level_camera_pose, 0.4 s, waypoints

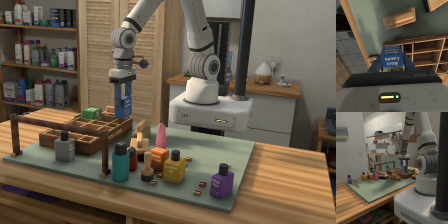R -150 309 1216, 1 100 0, -40 1 -92, 57. Base. Camera 440, 1 27 96, 100 -5 0
R463577554501600500460501408057 B500500500

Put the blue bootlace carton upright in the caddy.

R460580553500600500465500406053
